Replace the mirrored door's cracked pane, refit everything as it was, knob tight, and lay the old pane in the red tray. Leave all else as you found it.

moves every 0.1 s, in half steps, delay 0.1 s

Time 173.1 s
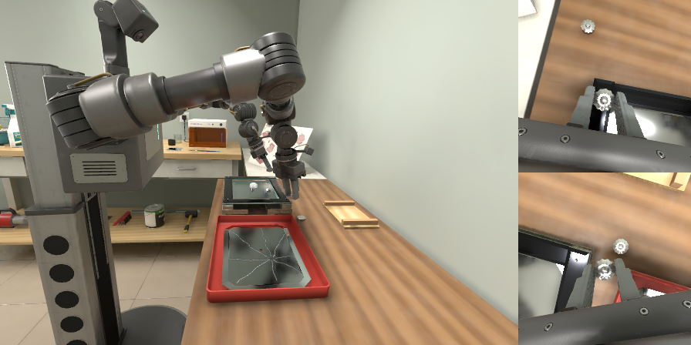C515 R529571443521597515558500419029e506480377 L515570529551586505509500400029e445486570

R471496537
R488498516
R497500503
hold
hold
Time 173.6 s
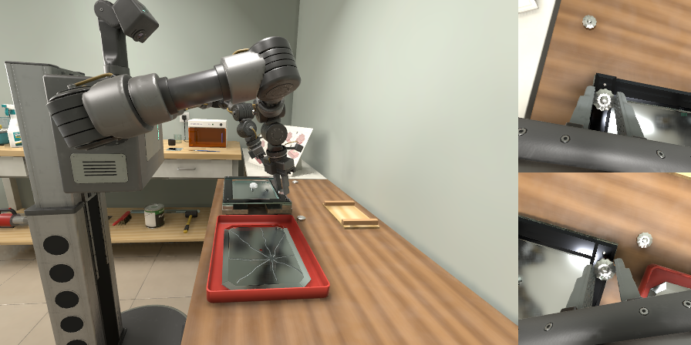C515 R522570452521597515558500419029e505479386 L512570529550587505509500400029e443486571

hold
R512510508 L515508502
R523520514 L532518503
R523526514e500516521 L535524503
R515522511 L524524503
R507516505 L510518502
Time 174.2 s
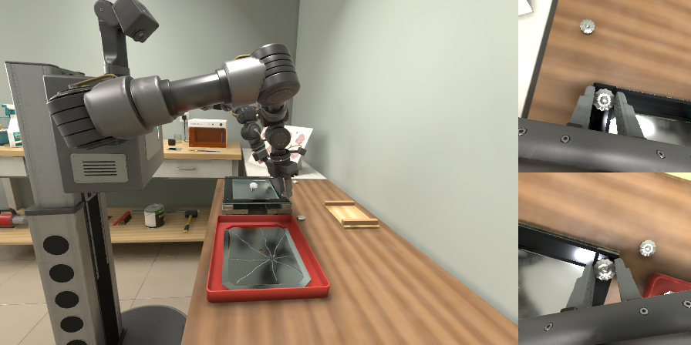C515 R526574454521597515558500419029e505482388 L518573529550587505509500400029e446488569

R500512500 L500512500e504500496
R499512499 L499510499e503500497
R500512500 L501510499
R500508500 L500510500
L500504500
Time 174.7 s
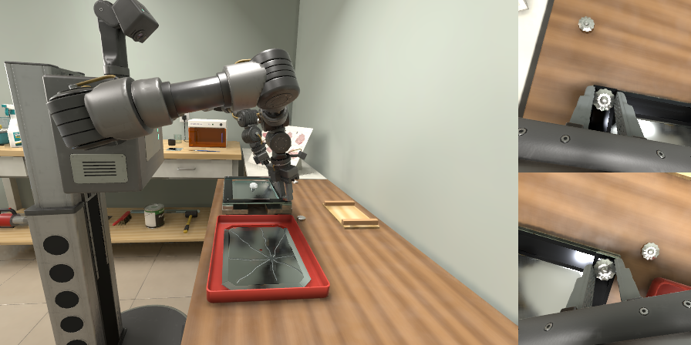C515 R526577455521597515558500419029e505484389 L518577529550586505509500400029e447490568

hold
hold
hold
R500500500500500500510 L500500500500500500510
R500500500500500500508 L500500500500500500508
hold
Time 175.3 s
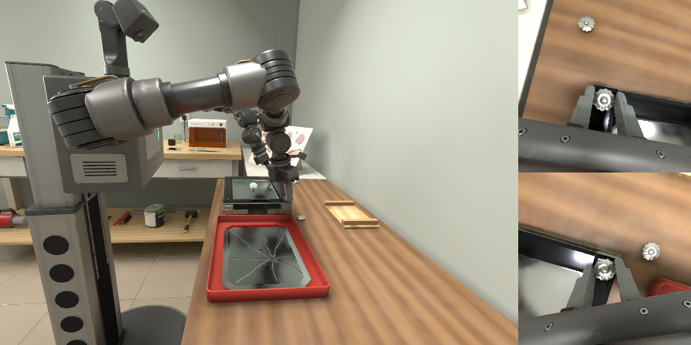C515 R526577455521597515558500419029e505484389 L518577529550586505509500400030e448490568

hold
R501492501 L500492500
R507480505 L501478499
R504474513 L503472492
R493478525 L505478476
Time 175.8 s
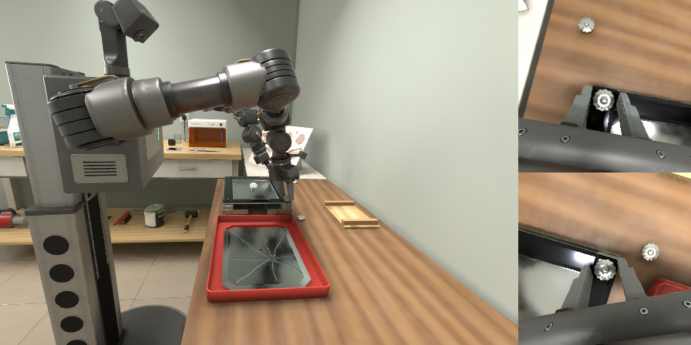C515 R527576455521597515558500419037e505483389 L518575529550587505509500400037e447489568

R486490529 L504492469
R486504523 L504504472
R491514514 L502514485
R494518505 L500518492
R499522501 L500520497
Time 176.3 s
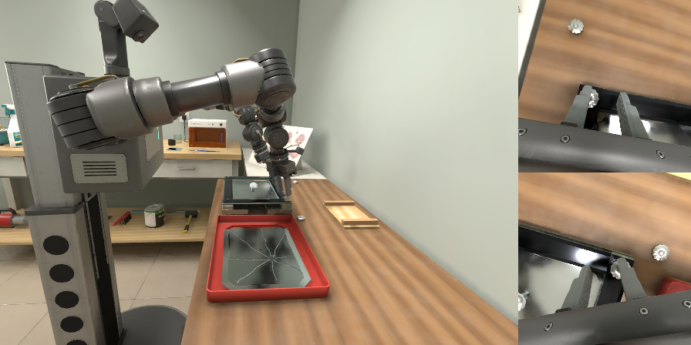C515 R525574460521597515558500419037e504483394 L519574524550586505509500400037e451488565

R499528501 L499526499
R500534500 L500532500
R500538500 L501536499
R499538501 L501538499
hold
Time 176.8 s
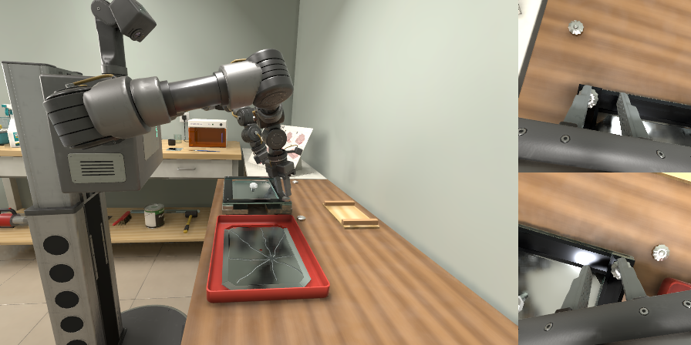C515 R524575460524596514558498419037e504483395 L519574524552585506510502400037e452489565

hold
hold
R499518501502500509517 L501516499493500507517
R499498501 L501498499
R499488501 L501486499
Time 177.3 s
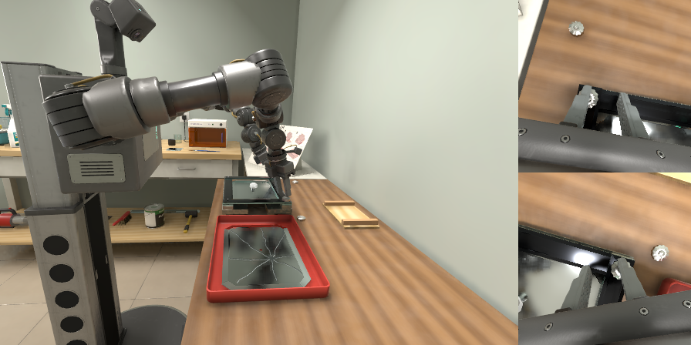C515 R524575460524596514558497419037e503483396 L519574524552585507510503401038e452489564

R502480496501504504500 L504474507496498504500
R512462478497516508500 L520454519499484501500e503462486
R529452452494532514500 L548444538500464500500
R553468416490552525500 L588456563500440500500
R567502395489566532500 L614486580499422501500
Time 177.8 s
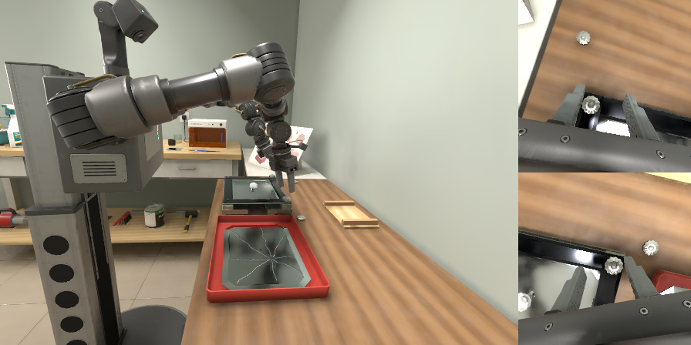C515 R527568457519598510550500413054e503479393 L523566527549587510520500402054e452483562

R559540411490562531500 L614530583500416500500
R536562445493544522500 L592562571501422499500
R514558477497522511500 L554572548501444499500
R502538493 L522560524501466499500
R494518500 L502536509
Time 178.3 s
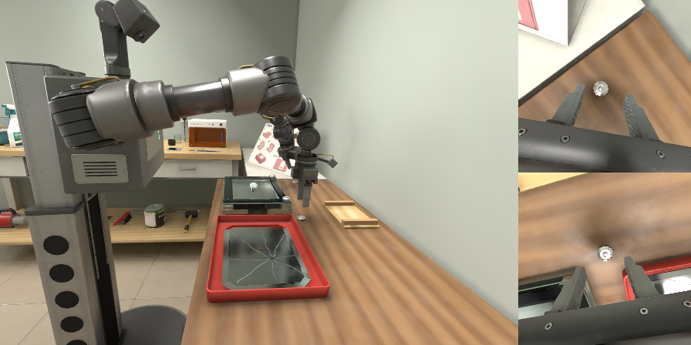C515 R538576439500600500510500401054e506488389 L547573544534587535573500431054e470491541

R496508501
L500502500
hold
hold
hold
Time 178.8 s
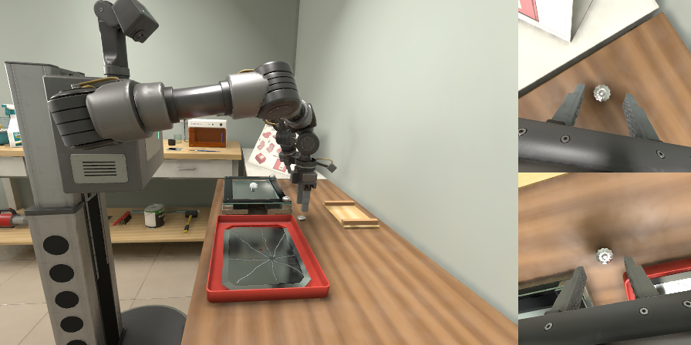C515 R538578439500600500510500400054e506490390 L547577545532587538577500436054e472495539

R500512500e500502506 L503510503
R500526500 L505520509
R500540500 L507532510
R501546499500502500500 L508540509
R500542500 L507544505
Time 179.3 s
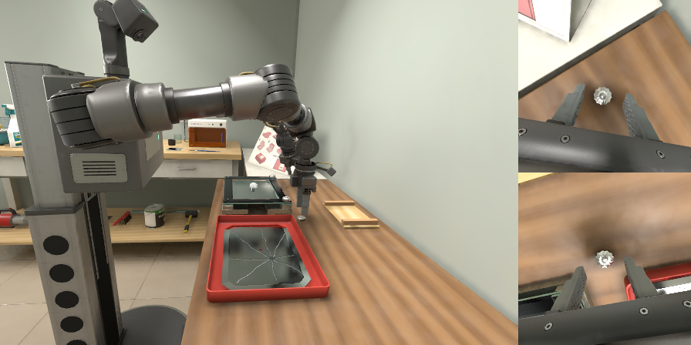C515 R538583439500600500510500400054e507492390 L548581546532587538577500436054e473498538

R499534499 L503542500
R499518499 L500528500
hold
hold
hold
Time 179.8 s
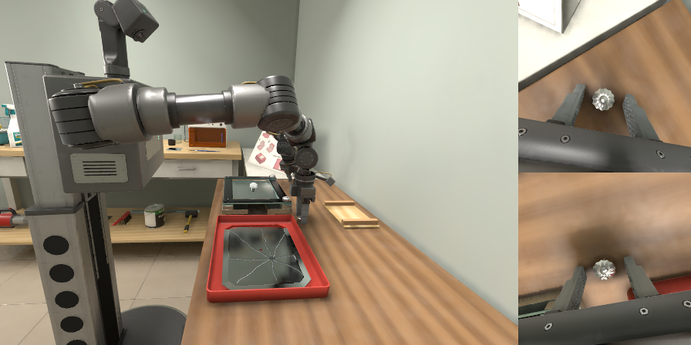C515 R538590439500600500509500400054e507496391 L549589547532587538577500436054e474503537

R501500501
hold
hold
R500500500500500500460 L500502500500498500460
R500500500500500500460 L500502500500498500460
R500500500500500500460 L500502500500500500460
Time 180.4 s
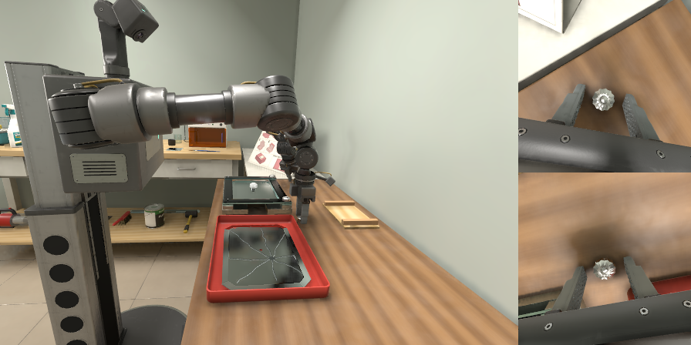C515 R538590439500600500509500400046e507496391 L549589547532587539577500436054e474503537

R500500500500500500461
L500500500500500500461
hold
R500482500 L500488500
R500452500 L500464500
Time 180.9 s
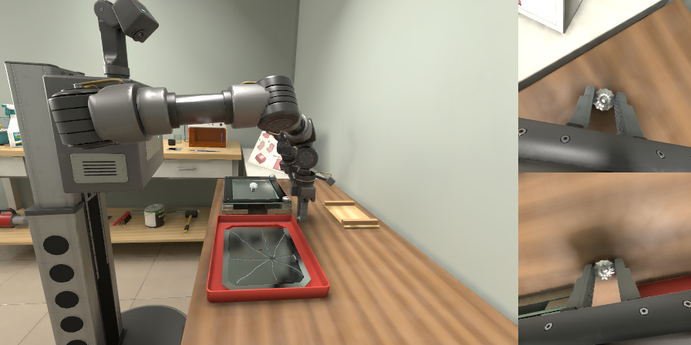C515 R538589439500600500509500400029e507496391 L549589547532587539577500436029e474503537

R479426503 L482438495500490500500e493450504
R439422507 L448422485500472500500
R400434512e493442474 L408428470500452500500e493438501
R376456513e491442484 L379448459500434500500e495432483
R362476515e489456497 L362470456500420503500e503430462
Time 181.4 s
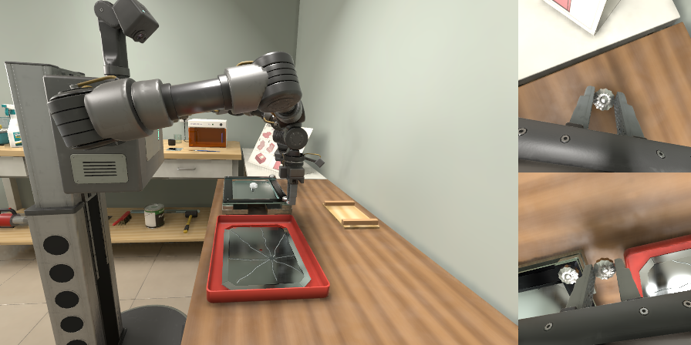C515 R525574441501600500509500400029e506486386 L537574543524587544589499454029e472493538

R358488516 L358484457500414503500e506434451
R356494518 L359490455500410503500e504440451
R356496520 L361494454500410503500e499440455
R360498519 L359496453500410503500e495444464
R369496517 L355496451500410503500e487450485
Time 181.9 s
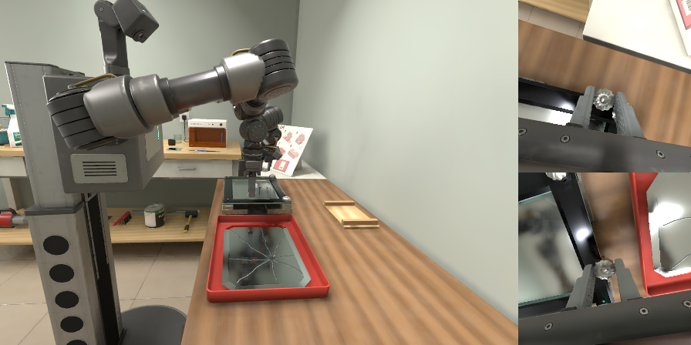C515 R494571445501600500509500400029e504479389 L507571533493587549599499516029e472477529

R393498514 L358496448500418503500e480456505
R422500509 L364496449499428501500e475470526
R454500506 L387496457499446501500
L419498468499464501500
L453498481498482504500
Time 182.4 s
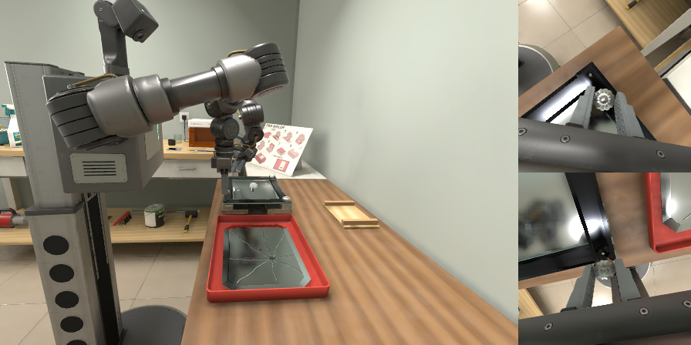C515 R470571448500600500509500400029e500478400 L472570522464587534568499573029e467468531

L479500489500492503500
hold
L499500499
hold
hold
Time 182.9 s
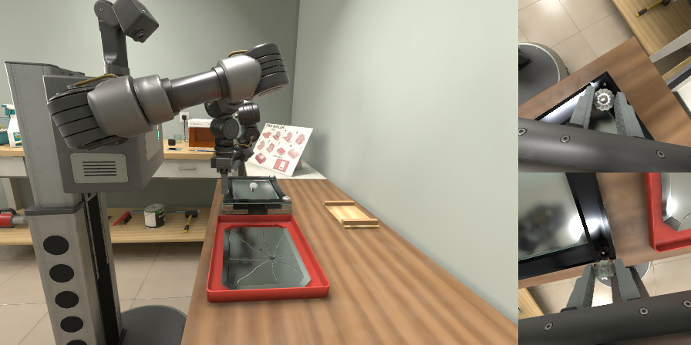C515 R471571448500600500509500400029e500478400 L468570520461586532564500577029e466468534

hold
R508510500 L487510509
R517520501 L474520519
R517524501 L471524521
R510520502 L482522516
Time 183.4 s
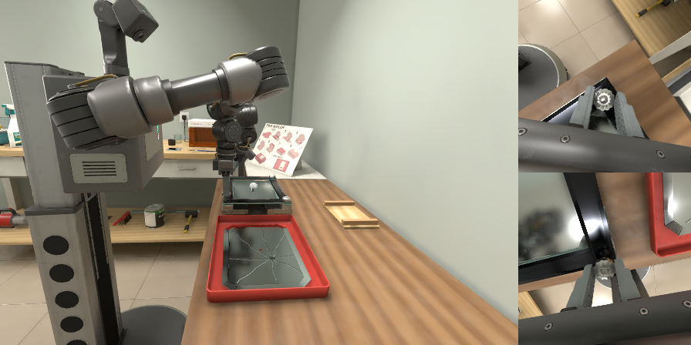C515 R473573448500600500509500400029e501480400 L465572522461586532564500577029e466469536

R504516499 L491518508
R501514499 L496514501
R499514499 L499512499
R500512500 L500512500
R500508500
